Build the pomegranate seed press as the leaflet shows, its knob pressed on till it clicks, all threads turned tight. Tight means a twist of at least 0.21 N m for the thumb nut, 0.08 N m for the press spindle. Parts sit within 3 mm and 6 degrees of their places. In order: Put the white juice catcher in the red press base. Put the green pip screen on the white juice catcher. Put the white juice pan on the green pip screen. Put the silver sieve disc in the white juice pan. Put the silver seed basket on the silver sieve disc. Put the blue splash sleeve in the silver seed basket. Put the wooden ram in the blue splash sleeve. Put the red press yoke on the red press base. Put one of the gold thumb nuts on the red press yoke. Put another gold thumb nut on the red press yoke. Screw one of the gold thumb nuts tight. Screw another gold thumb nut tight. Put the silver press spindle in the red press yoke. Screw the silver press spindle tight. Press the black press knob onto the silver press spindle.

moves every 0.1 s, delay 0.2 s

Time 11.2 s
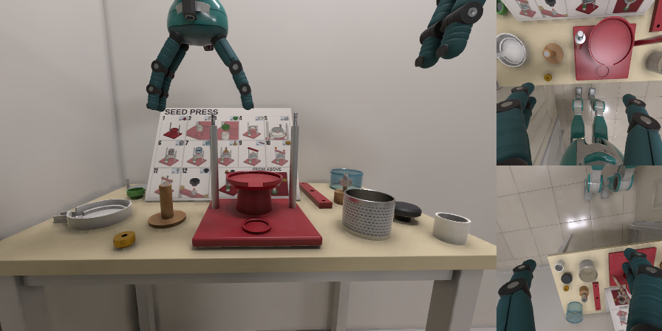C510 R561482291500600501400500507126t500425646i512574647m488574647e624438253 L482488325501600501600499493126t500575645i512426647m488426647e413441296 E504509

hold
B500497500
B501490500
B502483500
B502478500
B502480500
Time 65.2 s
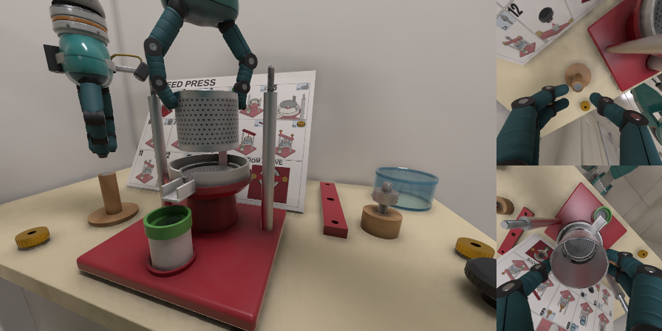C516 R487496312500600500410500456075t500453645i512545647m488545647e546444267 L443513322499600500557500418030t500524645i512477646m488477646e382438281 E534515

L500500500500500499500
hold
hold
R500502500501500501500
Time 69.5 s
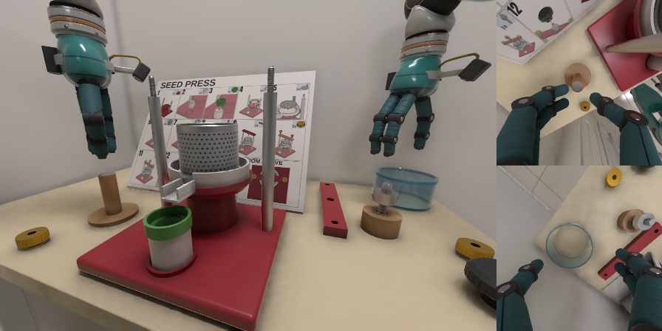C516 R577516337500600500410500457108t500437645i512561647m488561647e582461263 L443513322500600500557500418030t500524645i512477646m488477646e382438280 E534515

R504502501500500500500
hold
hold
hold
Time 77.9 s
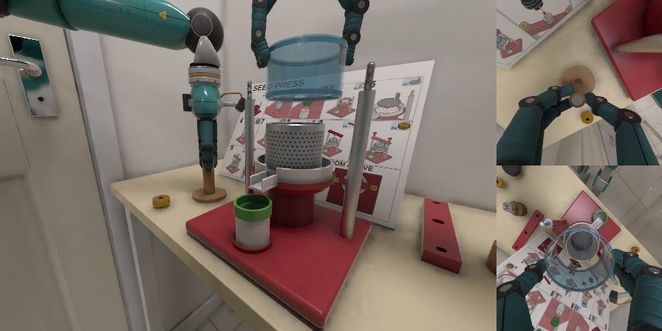C516 R518483315500600500400500496091t500445646i512554646m488554647e569438262 L481525343500600500520500402014t500515645i512485646m488484646e409456322 E534515

hold
hold
hold
hold
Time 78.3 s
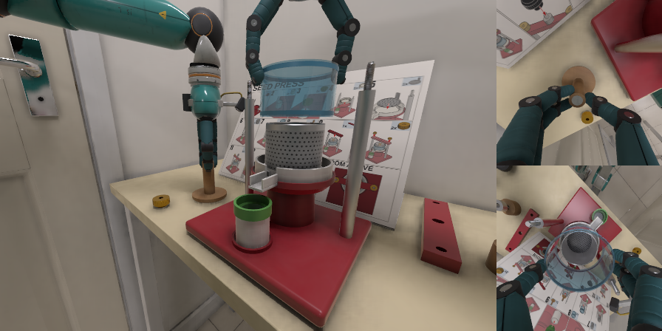C516 R517487315500600500400500496091t500445646i512554646m488554647e569439263 L481525343500600500520500402014t500515645i512485646m488484646e409456322 E534515

hold
R500502500501500500500
R500505501502500499500
R501509501
R500514501
R500521500
R500528500
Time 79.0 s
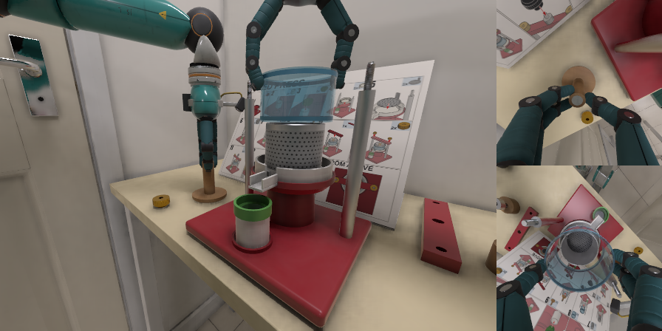C516 R517490315501600502400501496091t500445646i512554646m488554647e570440263 L481525343500600500520500402014t500515645i512485646m488484646e409456322 E534515

R500529500
R500526500
R500518500e501507502
R500511499e502503500
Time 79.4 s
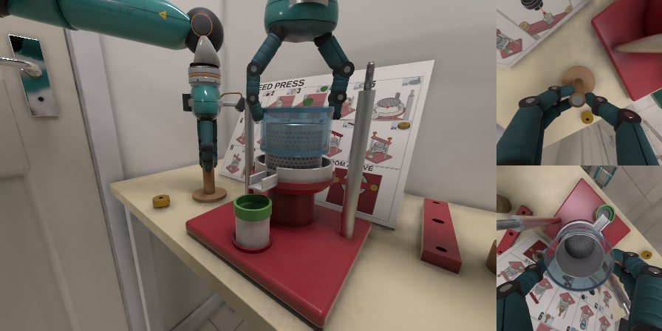C516 R517502316501600502400501496091t500445646i512554646m488554647e572447264 L481525343500600500520500402014t500515645i512485646m488484646e409456322 E534515

R500507500e501502500
R500507500
R500504500
hold
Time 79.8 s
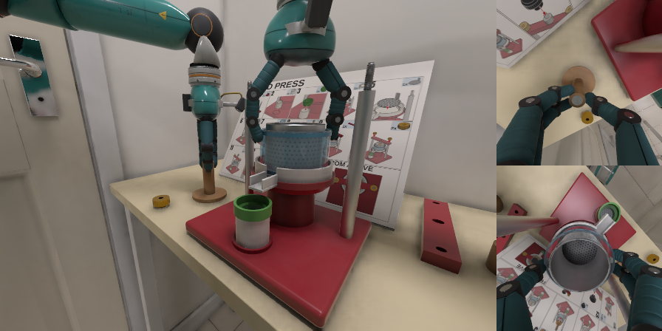C516 R517507316501600502400501496091t500445646i512554646m488554647e572448265 L481525343500600500520500402014t500515645i512485646m488484646e409456322 E534515

hold
R500501500t500509500i500493501m500494500
R500502500t500503500i500497500m500498500 L500498500
R500501500t500499500i500501500m500501500 L500487498
R500498500t500498500i500502500m500502500 L500473494
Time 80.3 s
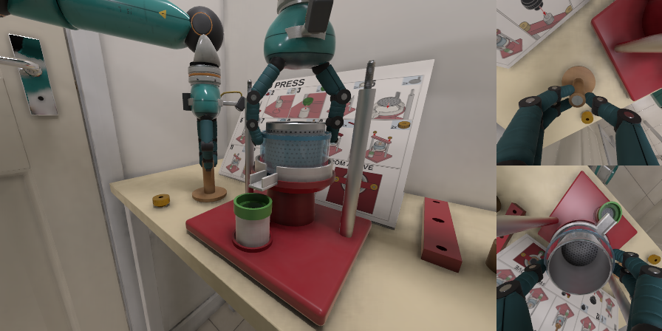C516 R517508316500600502400501496092t500445645i512554646m488554647e572449265 L481524343500600500520500402014t500515645i512485646m488484646e409456322 E534515

R500489500t500497500i500503500m500503500 L500462486
R501477500t500505500i500496500m500498500 L501457477
R507467500500502500500t500514501i500489501m500491501 L502458470
R515464499500505500500t500522500i500483501m500484501 L505461466e502487498
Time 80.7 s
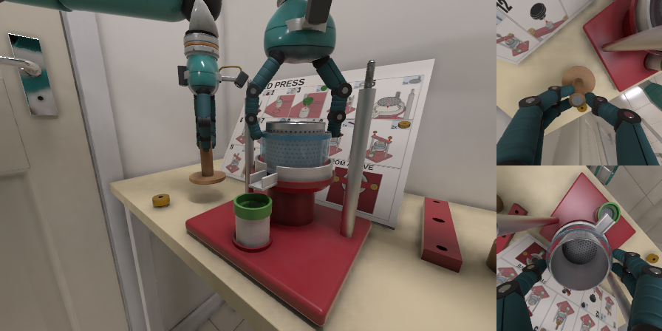C516 R517504316501600502400501496097t500442645i512556646m488556647e572448264 L481511338500600500520500402014t500515645i512485646m488484646e408453321 E534515

R530476498500512500500t500499500i500497500m500499500 L511464465
R542490497499517501500t500500499i500494499m500495499 L517466466
R548499497499519501500t500500499i500489500m500490499e532498485 L522466468500501500500
R548501497500519500500t500507500i500488500m500490500e530497484 L526465472
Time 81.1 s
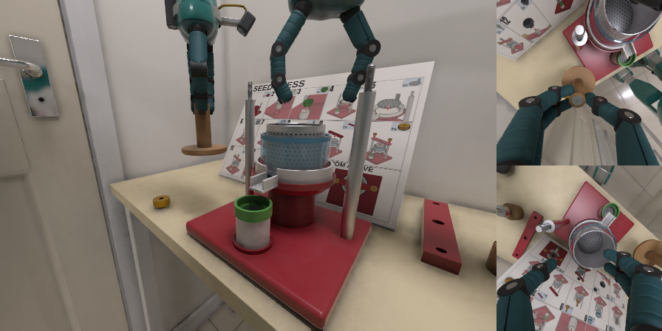C515 R527493315501600502400500509074t500455646i512545647m488547648e576442261 L484495323500600500520500402014t500515645i512485646m488484646e409448320 E534515

R546505496500518500500t500509500i500489500m500488500e530502483 L533471480
R546509496499518500500t500512500i500495500m500495500e528504483 L542479489
R546512497499518500500t500505500i500496500m500495500 L549489499
R545515497499518500500t500505500i500498500m500496500 L549497506
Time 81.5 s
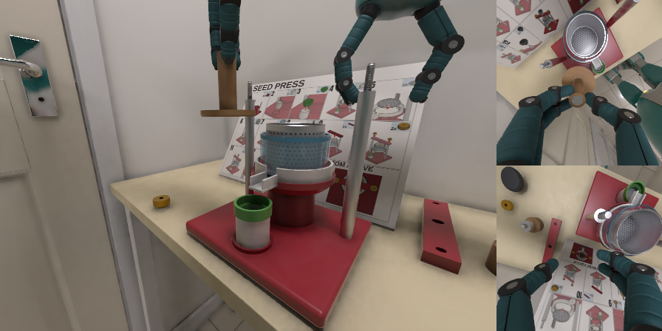C516 R550495313500600501408500540052t500464645i512532647m488534647e593442252 L500480312500600500519500402014t500515645i512485646m488484646e430444329 E534515

R544519496500518500500t500506499i500494499m500494499 L538504507e536500505
R540522497500517500500t500513497i500490498m500489498 L526507505
R527531498500512500500t500501500i500501500m500499500 L513506503
R514540499e509517498 L504503502
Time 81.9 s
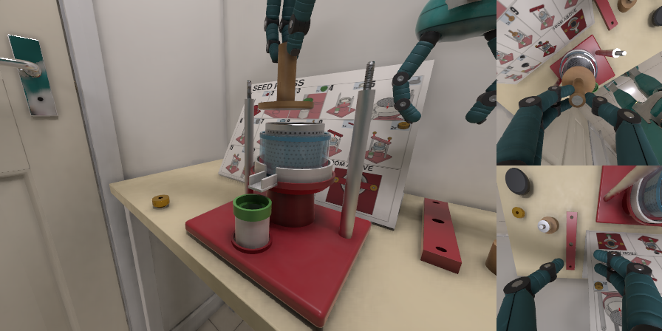C516 R567501312500600500421499561041t500470645i512528646m488529646e601445247 L516480314499600500519500402014t500515645i512485646m488484646e445444332 E534515

R506545499m500505501e506518499
R502543499500500499500
R500534500
R499522501500500500500t500499500
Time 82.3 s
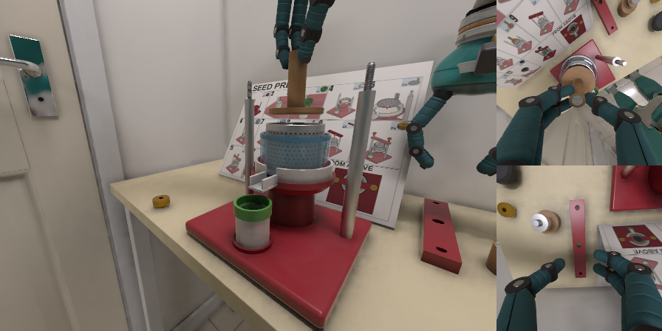C516 R574519312500600500425500566042t500470645i512529647m488528647e607453245 L518481314500600500519500402014t500515645i512485646m488484646e448444332 E534515

R499512500m500502500
R499506500
hold
hold
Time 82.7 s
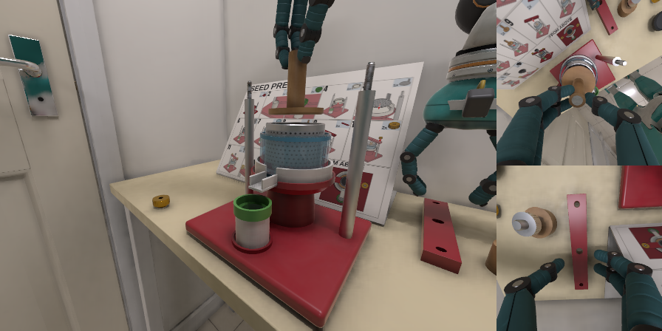C516 R573527312500600500425500567044t500469645i512530647m488530647e607459245 L518481314500600500519500402014t500515645i512485646m488484646e448444332 E534515

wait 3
L500502500501500500500
L501505499
L501509499501500501500
Rm500501499 L500514500
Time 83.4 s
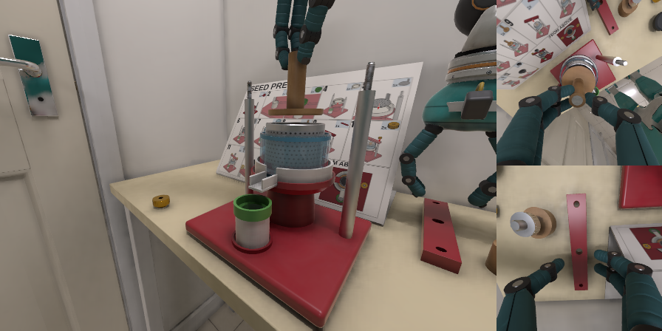C516 R573528312500600500425500567044t500469645i512530647m488530647e607459246 L518482314500600501519501402014t500515645i512485646m488484646e448445332 E534515

L500522500500500500500
L500528500
L500529500
L500526500
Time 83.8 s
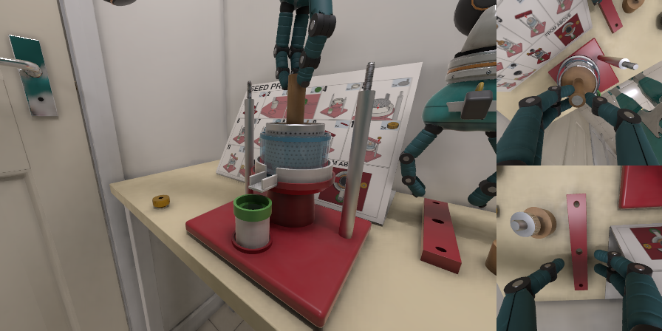C516 R573528312500600500425500567044t500469645i512530647m488530646e607459246 L518492314499600501519502402014t500515645i512485646m488484646e448449333 E534515

L500518500
Rm500501501 L500511500
L500508500
L500506500
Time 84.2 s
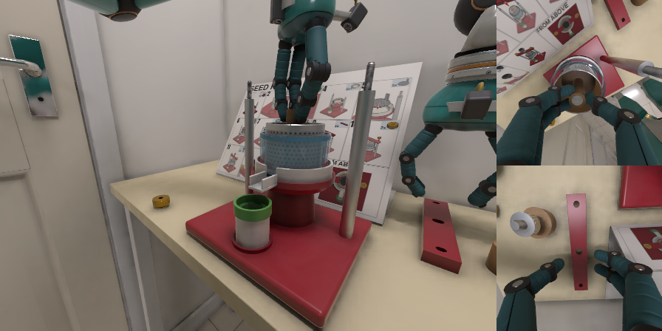C516 R573528312500600500425500567044t500469645i512530647m488530646e607459246 L518500314499600502519502402014t500515645i512485646m488484646e447453334 E534515

Rm500499500 L500503500
hold
hold
R503502498503500503500 L500501500t500491497i500507498m500509497
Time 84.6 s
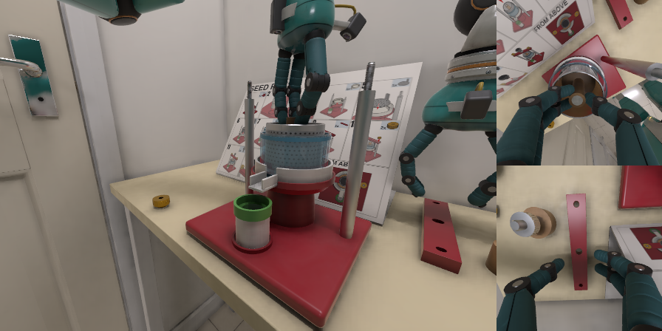C516 R573528312500600500425500567044t500469645i512530647m488531647e607459246 L518502314500600502519502402014t500515645i512485646m488484646e447454334 E534515

R504506496505500506500 L500502500t500497499i500502499m500503499
R504516497504500505500 L500501499t500501500i500499500m500499500
R501524500 L500498500t500502500i500498500m500498500
R499524501 L499488501t500503500i500497500m500497500
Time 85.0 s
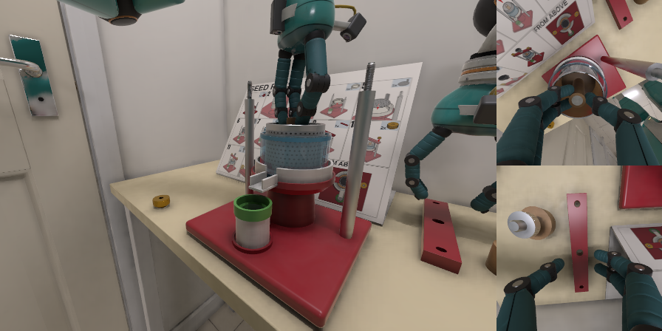C515 R574530311495600505426493566044t500469645i512530647m488530647e610460243 L518502314500600502519502402015t500516645i512484646m488483646e447454335 E534515

R499519500t500504500i500496500m500496500e498506503 L496476500t500500499i500500499m500500499
R500511499t500512500i500488500m500488500 L483469498500496500500t500504500i500496500m500496500
R500504500i500488500m500488500 L469469496500492500500t500509500i500492500m500493500
Rt500500499i500500499m500500499 L460477496500491500500i500492501m500493501e460486490
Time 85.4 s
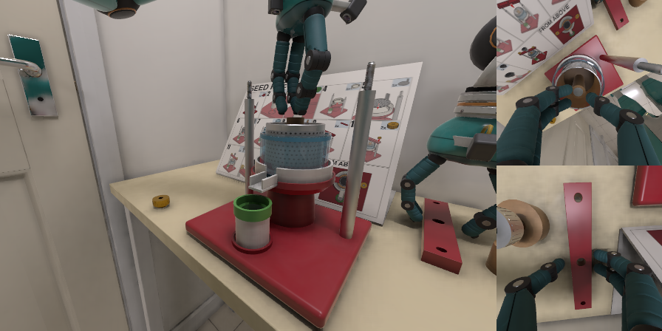C516 R574539311494600505426492566040t500471645i512528647m488528647e610465242 L517495314500600501520502402019t500518645i512482646m488481646e447452334 E534515

R500501500t500504498i500498498m500498498 L456489497499490500500m500495500e454489486
Rt500513494i500492496m500492496 L458508500499490500500i500497500
Rt500517493i500486495m500487495 L461525504499490500500t500501500
Ri500487496m500487496 L464533508499491500500i500499500
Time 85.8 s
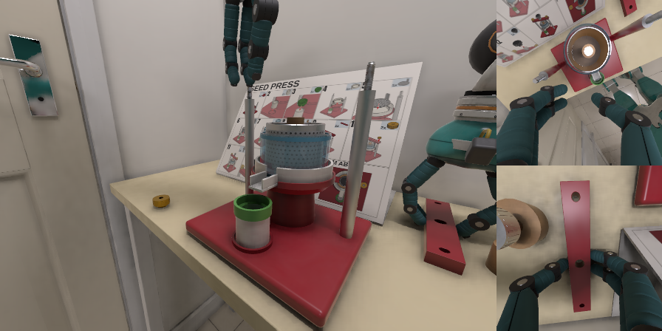C516 R574540311494600505426492566028t500478644i512523646m488523646e610466243 L497489313500600501535501406036t500527645i512474647m488474646e425446328 E534515

Rt500517494i500484496m500485496 L465534510500491501500
L466534512500491501500
L466534514500491500500
L467534516500491500500
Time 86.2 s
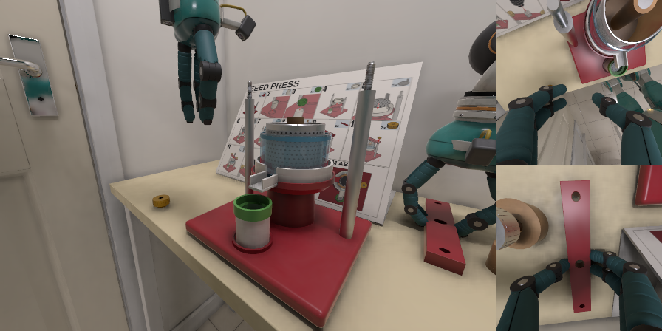C516 R574540311494600505426492566027t500478644i512522646m488522646e610466243 L481504317500600501548501412037t500528645i512473646m488473646e406448318 E534515

R500498499 L468534518500491500500
R502490498 L470533520500492500500
R504479497 L472530520500492500500
R505466497 L479523517500494500500
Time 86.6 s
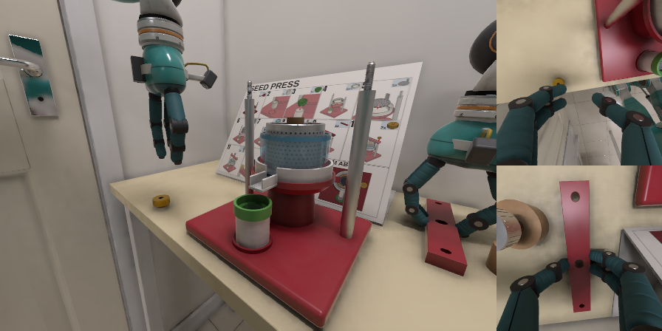C516 R574538310494600505426492566027t500478644i512521646m488521646e611465242 L467519325500600500560500420037t500528645i512473646m488473646e395447308 E534515

R503455497 L486516512500496499500
R500449497500498500500e500474495 L492509507
R496448496499496500500e497472498 L496503503500499500500
R491448496499493500500e495474498
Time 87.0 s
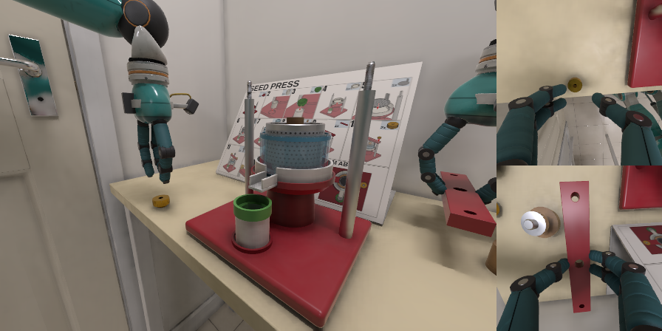C516 R575520309494600505425492565027t500478644i512521646m488521646e612456239 L460527331501600500565499424037t500528645i512473646m488473646e393446305 E534515

R486449495500490500500e493476500
R483450495500489500500e491476501
R481452494500487500500e490480503 L500500499
R474456496500481500500e486481507
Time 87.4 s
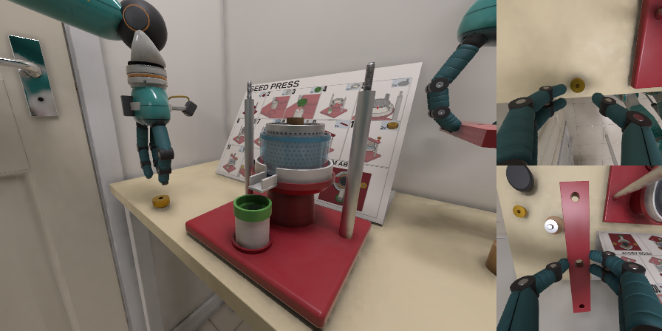C516 R570498307493600504417492555027t500478644i512521646m488521646e609445239 L460527331500600499565499424037t500528645i512473646m488473646e393446305 E534515

R467466496499475500500e483485511
R460475496500469500500e480488515
R456482497500465500500e478494518
R454486500500466500500e473496522
